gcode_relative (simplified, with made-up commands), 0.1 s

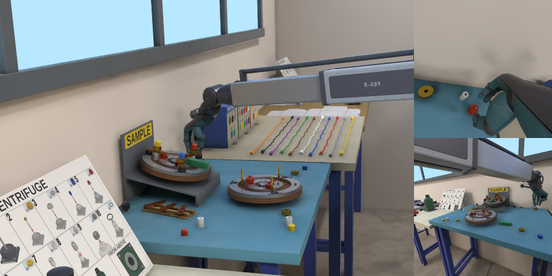R 849 -429 901, 0 1 -100, 82 -58 0, 32, tips 15 24 122, 24 71 123, 6 72 123, -9 32 79, -18 32 71. Base. Camera 248 1480 1369, 27 -94 -21, -96 -27 -4

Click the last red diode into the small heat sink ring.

G91 G1 X-0.8 Y0.6 Z-0.6 A0.0 B0.0 C0.0 S32.5
